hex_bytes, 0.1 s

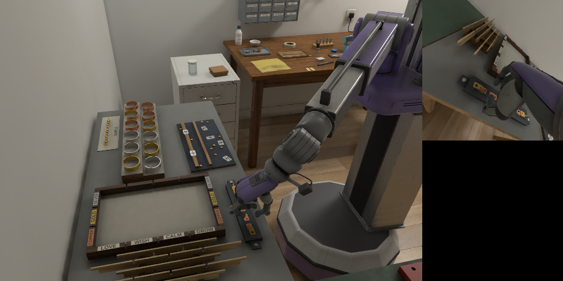R 93 620 560, 0 100 0, -99 0 -15, 9, tips 17 28 104, 18 68 105, 6 36 87, -9 32 78, -18 32 70. Base. Camera 652, -1 56 83, 100 1 0

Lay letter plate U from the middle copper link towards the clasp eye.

6E88367F58018028E4E3E800800800800800800800800800800800800800800800800800800
